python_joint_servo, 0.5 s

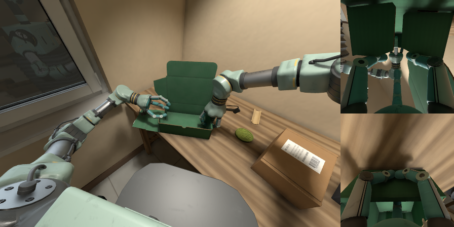R joints 113 12 -129 87 -81 71 65, 528 -63 39, -2 1 -100, -91 42 2, 10, tips 0 -13 141, 7 -1 138, -16 9 143. L joints 43 49 -36 90 -74 80 31, 514 170 99, 8 -96 -25, 83 20 -52, 49, tips 0 31 146, 25 -19 146, -29 -17 146. Torso joints 256. Base. Camera 103 25 495, 68 20 -70, 29 -96 0
right.servo_j([1.967, 0.202, -2.248, 1.519, -1.411, 1.235, 1.133])
right.gripper.move(0.010)
right.move_thumb(0.000, -0.013, 0.141)
right.move_index(0.007, -0.001, 0.138)
right.move_middle(-0.016, 0.009, 0.143)
left.servo_j([0.749, 0.855, -0.627, 1.572, -1.299, 1.388, 0.537])
left.gripper.move(0.049)
left.move_thumb(0.000, 0.031, 0.146)
left.move_index(0.025, -0.019, 0.146)
left.move_middle(-0.029, -0.017, 0.146)
torso.move(0.256)
base.move(0.000, 0.000, 0.000)

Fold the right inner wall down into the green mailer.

right.servo_j([1.975, 0.200, -2.246, 1.517, -1.408, 1.245, 1.124])
right.gripper.move(0.000)
right.move_thumb(0.000, -0.001, 0.135)
right.move_index(-0.008, -0.005, 0.130)
right.move_middle(0.009, -0.006, 0.128)
left.servo_j([0.742, 0.850, -0.628, 1.564, -1.300, 1.384, 0.531])
left.gripper.move(0.052)
left.move_thumb(0.000, 0.034, 0.147)
left.move_index(0.029, -0.017, 0.147)
